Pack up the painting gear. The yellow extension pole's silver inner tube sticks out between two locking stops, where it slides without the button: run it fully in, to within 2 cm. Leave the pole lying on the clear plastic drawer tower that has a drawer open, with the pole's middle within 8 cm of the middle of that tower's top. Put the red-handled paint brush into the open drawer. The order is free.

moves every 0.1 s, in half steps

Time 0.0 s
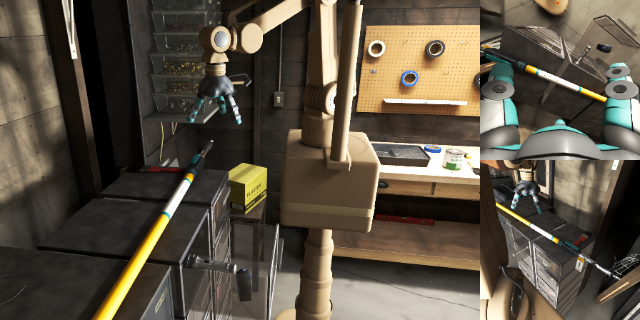C522 R482562510500600500482500402132t500420620i570540620m430540620e566472567

hold
R498504516t500504500i497498500m503498500
R496512541t500507500i494496500m506496500
R491522570t500510500i491495500m509495500
R488528594500498500500t500511499i491495499m509495499
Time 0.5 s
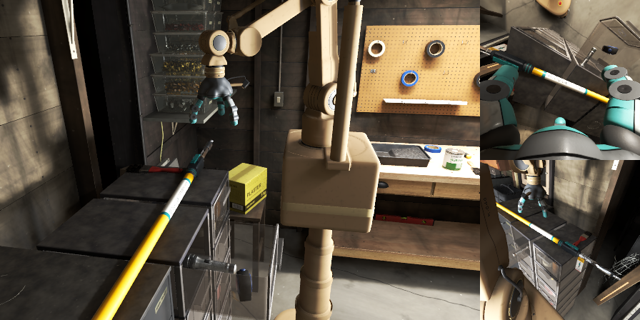C522 R480566521500600500483500402123t500428620i562536620m438536620e567472569

R486534610t500511499i491495499m509495499
R485536615t500511499i491495499m509495499
R485538618t500511500i491495500m509495500
R484538621503498501500t500511500i490494500m510494500
R484538621t500512500i489494500m511494500
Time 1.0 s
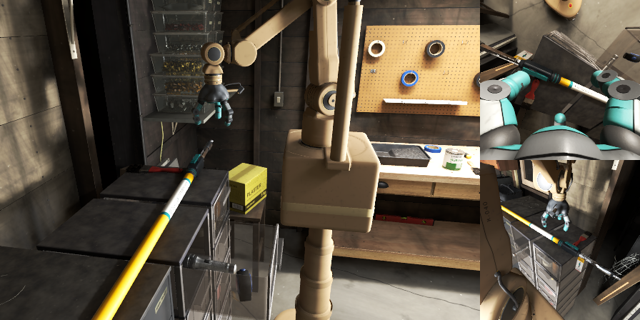C522 R476576553500600499484499401092t500444619i549529620m451529620e567472573

R484538621502498499500t500512500i490494500m510494500
R484538621t500512500i490494500m510494500
R484538621503498501500t500512500i490494500m510494500
R484538621t500512500i490494500m510494500
R484538621503498501500t500512500i489494500m511494500
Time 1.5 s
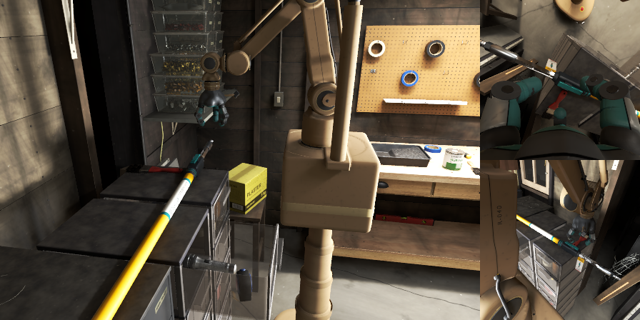C522 R472586585500600499486499401060t500461619i536521620m464521620e559473577

R483538619t500511500i489494500m511494500
R482538622t500505500i491495500m509495500
R482538622t500504500i495497500m505497500
R484538621500498500500t500501500i498499499m502499499
R484538621t500505498i495497497m505497497
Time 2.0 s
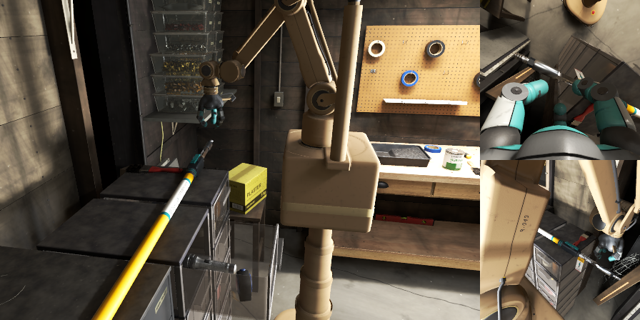C522 R468597618500600499487499401041t500470620i527516620m473516620e544479588

R482540622503498501500t500501500i498499500m502499500
R485544611t500502499i496498499m504498499
R488548594t500504498i494496497m506496497
R490546572t500499501i501500501m499500501
R492540546m498501501
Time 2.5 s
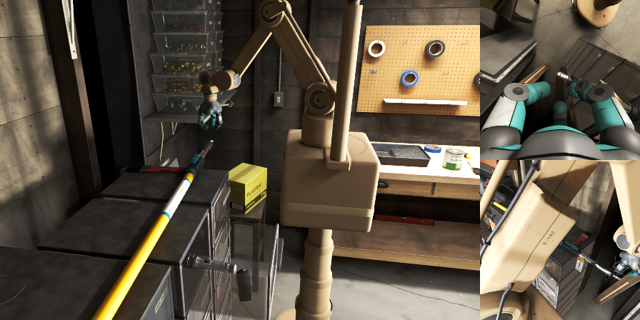C522 R465609643500600499488499401032t500473618i523513618m477513618e532488603

R497524524
Ri502501501
R500500500500498500500
hold
R500500500
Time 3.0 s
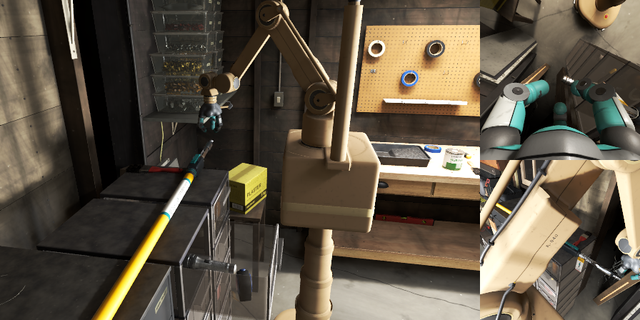C522 R465612645500600500489500401037t500470620i525515620m475514619e530491605

R500514500
R502536499
R500552500
R500558500
R499552496
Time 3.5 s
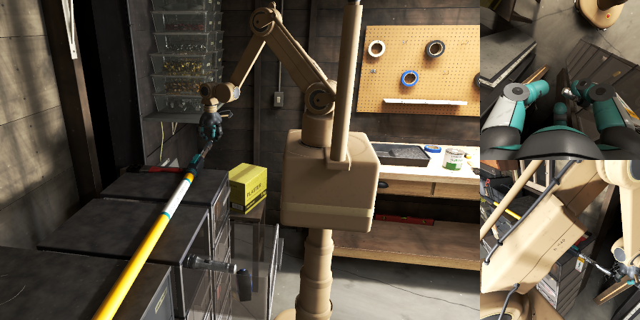C522 R465623645500600500489500401037t500470620i525515620m475514619e525496609

R498538487
R499522477
R498510472
R498502472
R497498471
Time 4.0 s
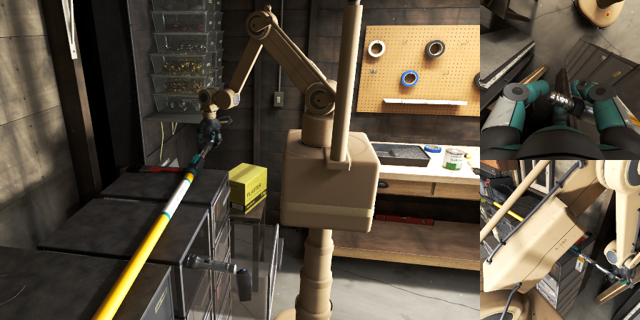C522 R464628639500600500489500401037t500470620i525515620m475514619e521499608

R497498463
R497498452
R493498442t500502499
R494500440t500503499
R495500441
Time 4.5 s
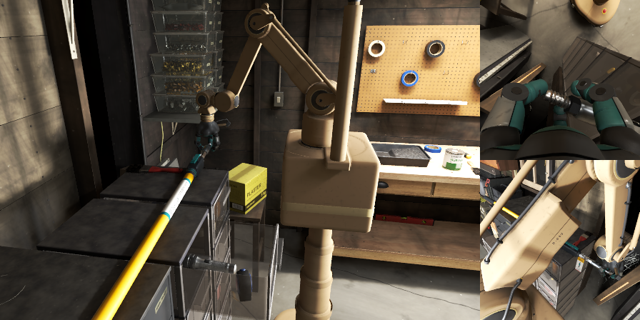C522 R463628625500600500489500401038t500469620i525515620m475514619e519498602

R496498443500500500500t500504498
R496498450
R495498460
R496498469
R500498474t500503499
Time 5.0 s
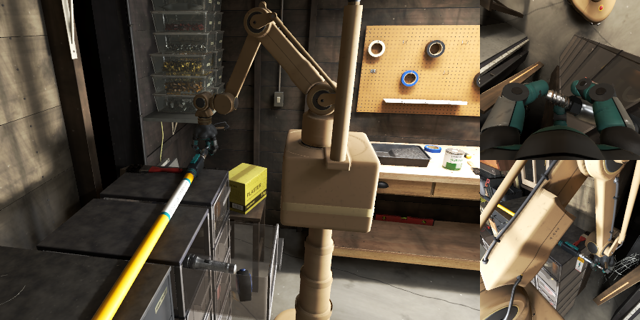C522 R461628614500600500489500401038t500470620i525515620m475514619e518497595

R500498481
Rt500503499
hold
hold
R500476507t500501499i502501500m498501501
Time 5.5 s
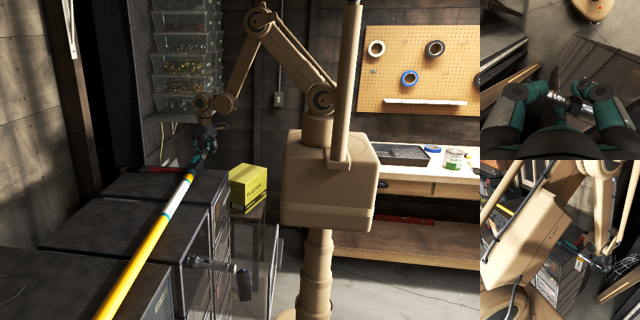C522 R461627613500600500489500401037t500470620i525515620m475515619e518497594

R502450513t500497499i505503500m495503501
R501426509t500492499i508505500m492505500
R496414498t500488500i510506500m490506500
R478422467t500486501i511506500m489506500
R458440432t500490501
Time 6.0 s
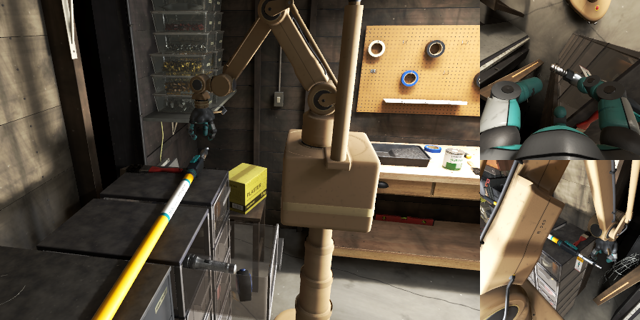C522 R458608609500600500488500401061t500459619i535520620m465520620e529487590

R440468410
R433490398
R432500397
R434500397
R434502397
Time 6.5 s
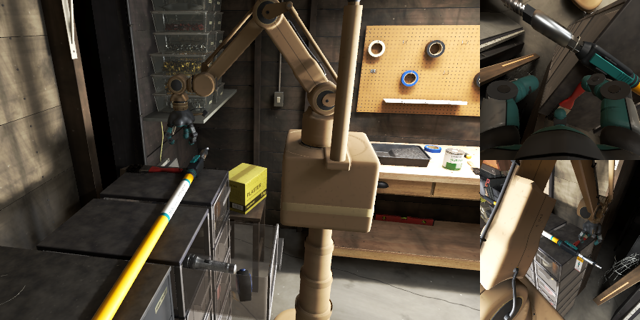C522 R440605582501600500488500401069t500455620i539523620m461523620e524489579

R434508397
R443524411
R454540430
R469542453
R482534473
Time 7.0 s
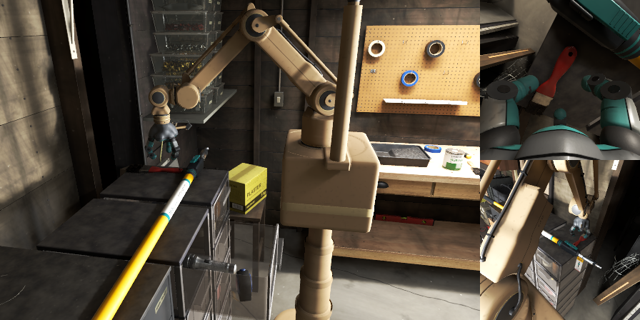C522 R427613563500600500488500401069t500455620i539523620m461523620e512499570

R494518487
hold
hold
hold
R500500500
hold
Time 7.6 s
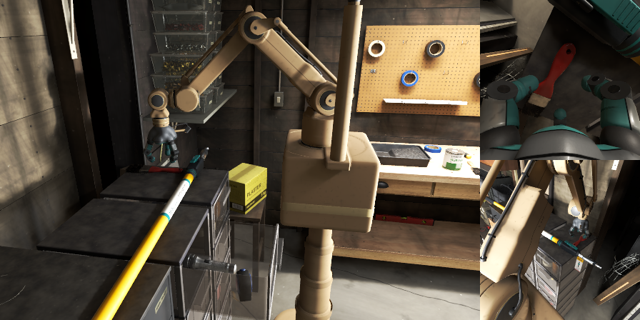C522 R426615562500600500489500401069t500455620i539523620m461523620e511501569

R500512500
R500534500
R499550498
R499552498
R500544500
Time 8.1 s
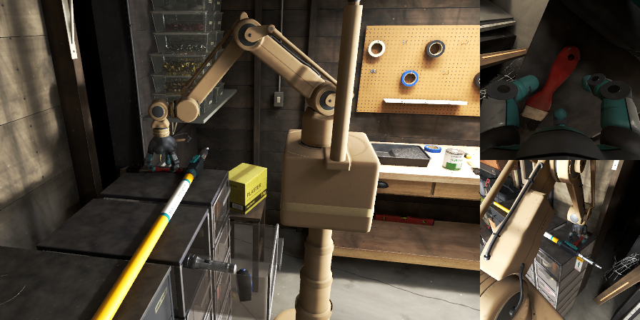C522 R426625561500600500489500401069t500455620i539523620m461523620e506507569

R501534502
R503520501
R502508499
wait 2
Rt500503500i497498500m503498500
Rt500507500i494497500m506496500
Rt500510500i491495500m509495500
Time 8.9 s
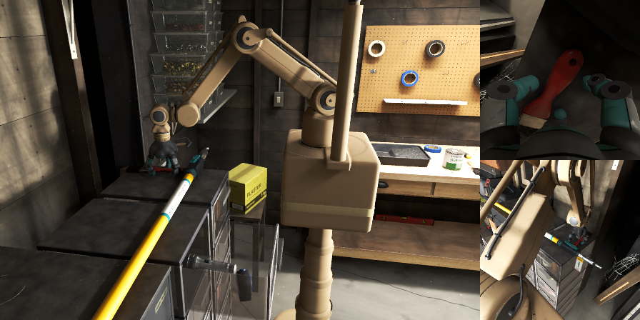C522 R426628562500600500488500401068t500456620i538522619m461523620e504509569

Rt500512500i490494500m511494500
Rt500513500i490494500m511494500
Rt500513500i490494500m511494500
R499508496t500514499i489494500m511494500
Rt500515499i489494502m512493500
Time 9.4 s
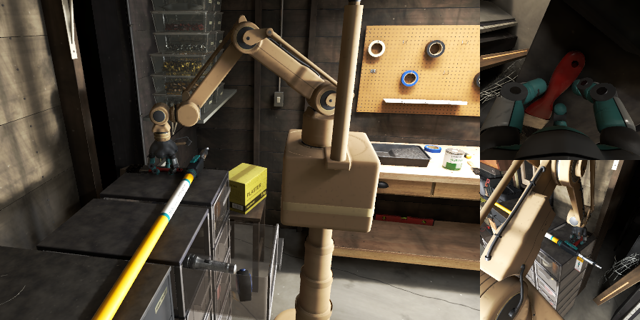C522 R426628562500600501488501401040t500468621i525515620m474515620e504509569

Rt500511499i489494502m512493502
Rt500501498i493496501m507496501
Ri493496500m507496500
Rt500513494i490494493m509495493
Rt500520492i484490487m516491487
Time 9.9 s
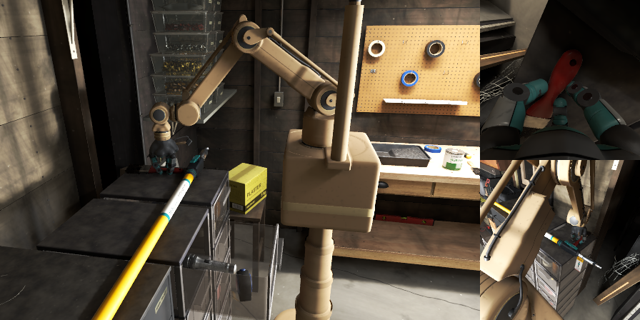C522 R427628562501600500489500401026t500469621i518510623m484509622e505509569

Rt500525488i478487479m520488480
R493504500501500502500t500525486i478487479
R494490499i481489482m515491485
R497472499
R501452502
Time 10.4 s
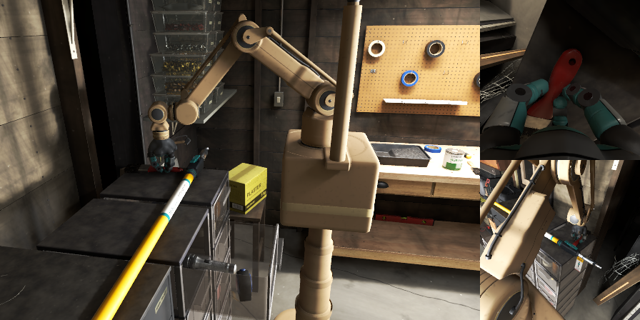C522 R426625561501600500489500401018t500470622i513508619m488507618e506507569

R504436502
R503426501
R500432500
R500448500
R502468499
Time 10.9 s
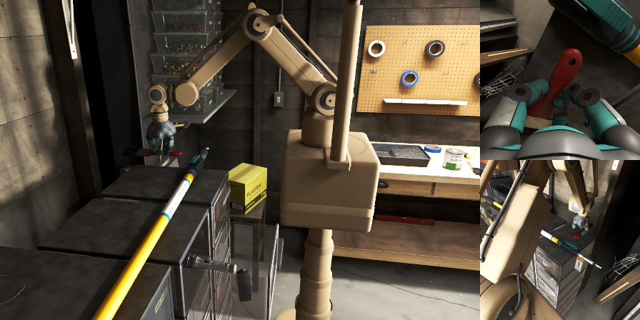C522 R426608562500600500489500401018t500470622i513508619m488507618e514498569

R502486499
R500496500
hold
hold
R517498479
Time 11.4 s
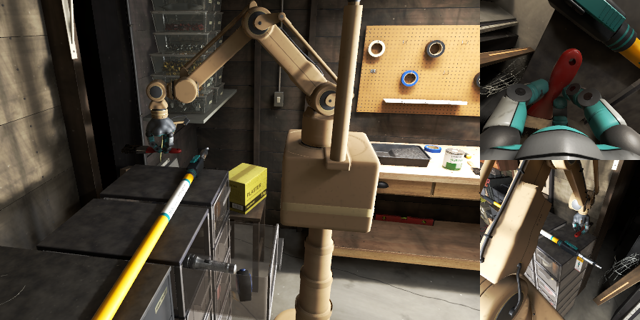C522 R426607562500600500489500401018t500470622i513508619m488507618e514497570

R537498454497498499500
R553498431496498498500
R563496418496498498500
R567496410496498498500
R571498408495498496500
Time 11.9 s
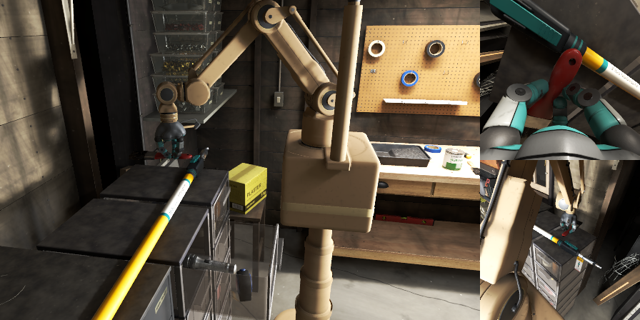C522 R440606543502600497490497400018t500470622i513508619m488507618e521492563

R572498406495498496500
R571496405495498496500
R571496405495496496500
R571498405495496496500
R572498406495498496500
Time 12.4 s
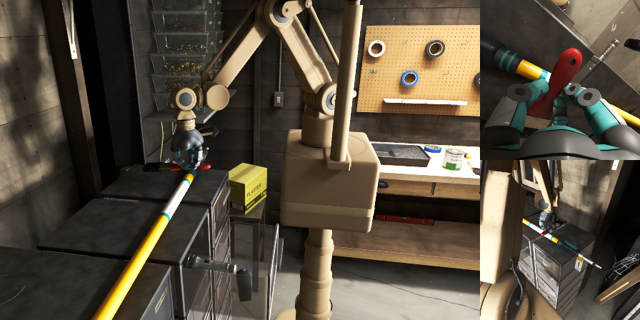C522 R459606517505600493493494400018t500470622i513508619m488507618e529488553

R572496406495498496500
R570496406495498496500
R570498406495498496500
R571498405495498496500
R571496405495498496500
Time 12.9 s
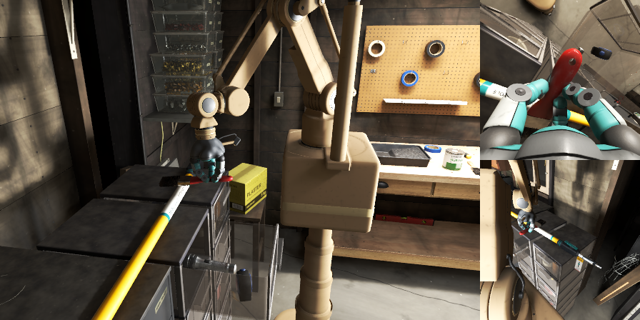C522 R478606491508599490494491401018t500470622i513508619m488507618e537487544

R571496405495498496500
R570496406495498496500
R570498406493498497500
R570498403493498497500
R571498405495498496500
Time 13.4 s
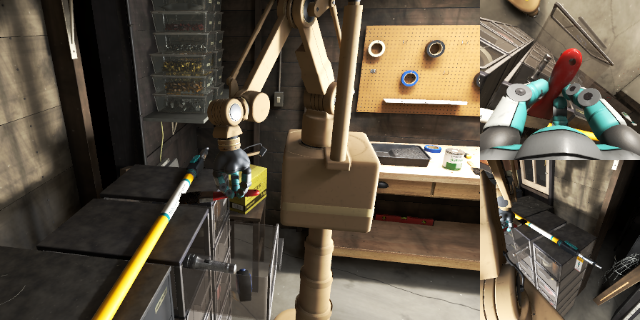C522 R498605465511598486496486401018t500470622i513508619m488507618e544489534

R569502409495498496500
R562522416496498498500
R551544428496498498500
R530564444496500498500
R511576462497502495500
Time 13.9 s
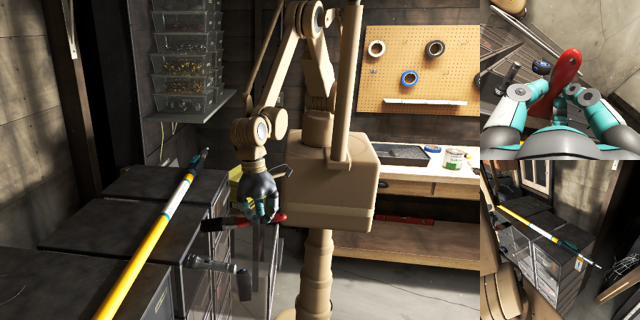C522 R513614444514598483497484401018t500470622i513508619m488507618e546497521

R485576484497506492500
R465570497496508491500
R455564504496508493500
R450558504496508498500
R449550503496508508500
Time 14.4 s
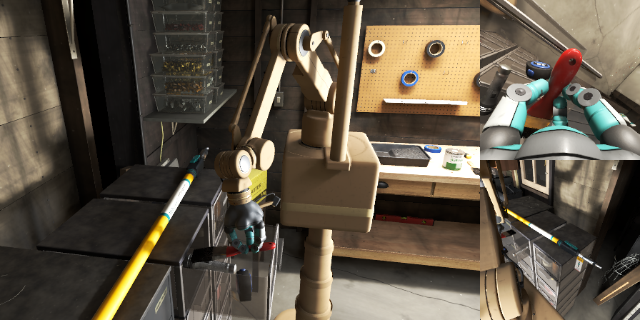C522 R504633442518596479489481402018t500470622i513508619m488507618e535512513

R449544503497508517500
R449540503498508523500
R448538501498508523500
R447538499498508523500
R448540501498508523500
